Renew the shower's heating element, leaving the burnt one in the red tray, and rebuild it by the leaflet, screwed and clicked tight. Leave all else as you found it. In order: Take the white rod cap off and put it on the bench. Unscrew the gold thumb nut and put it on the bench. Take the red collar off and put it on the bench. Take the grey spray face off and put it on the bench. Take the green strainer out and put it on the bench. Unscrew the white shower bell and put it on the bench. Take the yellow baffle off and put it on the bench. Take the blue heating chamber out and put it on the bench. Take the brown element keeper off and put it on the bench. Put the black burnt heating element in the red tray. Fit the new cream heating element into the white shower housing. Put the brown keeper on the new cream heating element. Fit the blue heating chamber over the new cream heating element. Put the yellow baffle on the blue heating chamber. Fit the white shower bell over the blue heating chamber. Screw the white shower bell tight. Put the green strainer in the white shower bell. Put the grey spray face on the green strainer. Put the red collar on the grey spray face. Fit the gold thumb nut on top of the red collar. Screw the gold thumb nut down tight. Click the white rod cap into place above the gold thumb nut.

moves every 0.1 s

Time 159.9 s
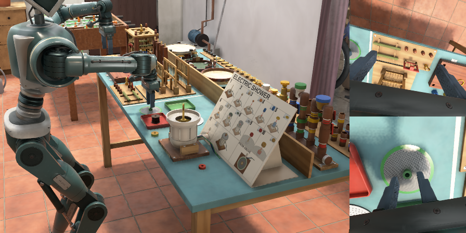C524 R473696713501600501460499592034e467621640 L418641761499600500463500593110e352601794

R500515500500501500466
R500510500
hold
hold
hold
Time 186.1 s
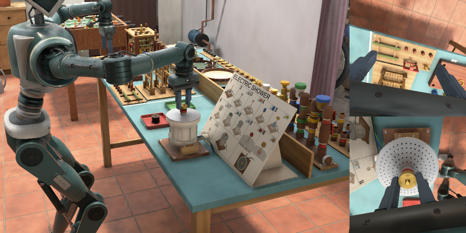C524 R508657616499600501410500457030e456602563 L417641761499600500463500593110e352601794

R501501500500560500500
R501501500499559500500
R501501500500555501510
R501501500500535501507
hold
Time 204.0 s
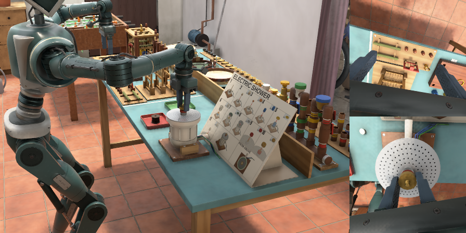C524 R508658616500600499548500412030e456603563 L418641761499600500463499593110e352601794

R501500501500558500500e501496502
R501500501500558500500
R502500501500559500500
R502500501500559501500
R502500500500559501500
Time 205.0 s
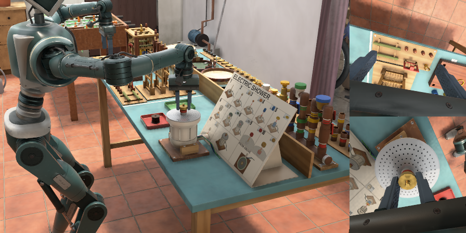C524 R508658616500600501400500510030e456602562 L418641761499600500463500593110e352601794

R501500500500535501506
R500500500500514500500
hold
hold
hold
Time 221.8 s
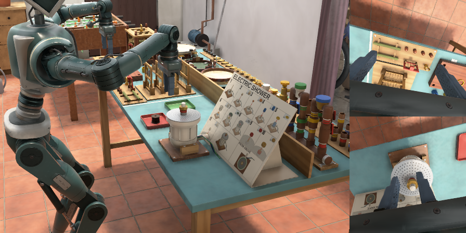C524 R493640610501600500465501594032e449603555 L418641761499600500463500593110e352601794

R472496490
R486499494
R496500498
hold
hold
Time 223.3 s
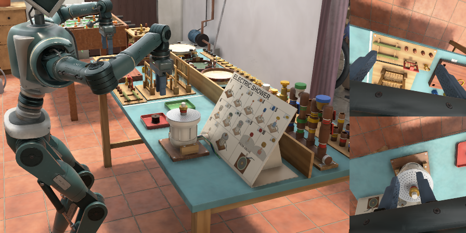C524 R487639608500600500466500594032e444604551 L418641761499600500463499593110e352601794

done
